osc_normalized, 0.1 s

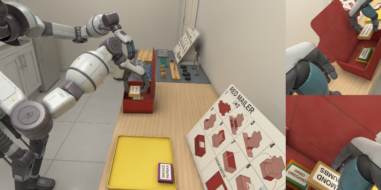R 780 -56 982, 0 -1 -100, 100 7 0, 52, tips 21 19 153, 30 91 155, 6 91 154. L 699 243 1055, 8 -5 -100, -84 53 -10, 30, tips 21 -33 153, 29 -83 155, 6 -83 155. Base. Camera 847 -1011 1460, -3 88 -47, 100 4 3

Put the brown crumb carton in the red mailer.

[0.015, 0.101, -0.076, 0.000, 0.000, 0.000, 0.37, 0.000, 0.000, 0.000, 0.000, 0.000, 0.000, 0.000, 0.000, 0.000, 0.000, 0.000, 0.000, 0.000, 0.000, 0.000, 0.50, 0.000, 0.000, 0.000, 0.000, 0.000, 0.000, 0.000, 0.000, 0.000, 0.000, 0.000, 0.000]
